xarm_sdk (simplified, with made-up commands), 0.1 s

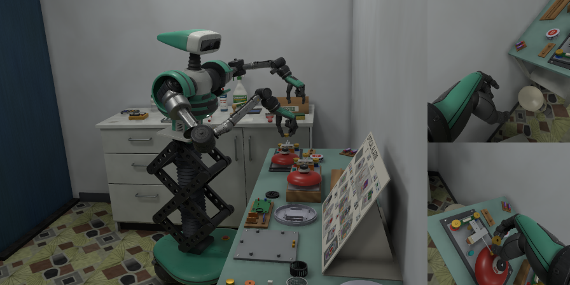R 508 -13 123, 1 -1 -100, 75 66 0, 17, tips 15 31 124, 24 64 125, 6 63 124, -10 43 56, -22 42 51. L 433 364 193, 1 0 -100, -100 9 -1, 41, tips 15 -9 125, 15 -85 126, 6 -43 74, -10 -40 66, -21 -39 59. Base. Camera 1156 -1819 648, -47 84 -28, 88 47 -7
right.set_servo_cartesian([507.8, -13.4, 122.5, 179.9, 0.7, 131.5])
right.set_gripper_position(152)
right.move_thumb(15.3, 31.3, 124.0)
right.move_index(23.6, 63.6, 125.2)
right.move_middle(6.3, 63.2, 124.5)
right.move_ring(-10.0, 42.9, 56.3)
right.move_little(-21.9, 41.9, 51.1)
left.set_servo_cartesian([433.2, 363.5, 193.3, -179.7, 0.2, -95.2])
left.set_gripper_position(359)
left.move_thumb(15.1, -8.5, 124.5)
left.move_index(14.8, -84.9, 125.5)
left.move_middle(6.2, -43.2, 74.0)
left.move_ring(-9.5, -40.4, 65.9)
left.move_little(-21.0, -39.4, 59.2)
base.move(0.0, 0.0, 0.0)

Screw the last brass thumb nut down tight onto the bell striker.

right.set_servo_cartesian([496.9, 32.6, 124.2, 180.0, 0.4, 148.1])
right.set_gripper_position(18)
right.move_thumb(15.3, 41.3, 121.1)
right.move_index(22.9, 58.4, 123.8)
right.move_middle(6.2, 58.6, 122.7)
right.move_ring(-10.3, 42.3, 56.2)
right.move_little(-21.4, 41.5, 50.9)
left.set_servo_cartesian([433.1, 363.5, 193.3, -179.7, 0.2, -95.2])
left.set_gripper_position(358)
left.move_thumb(15.1, -8.6, 124.5)
left.move_index(14.9, -85.1, 125.6)
left.move_middle(6.2, -43.2, 74.1)
left.move_little(-21.7, -39.3, 59.1)
base.move(0.0, 0.1, 0.0)
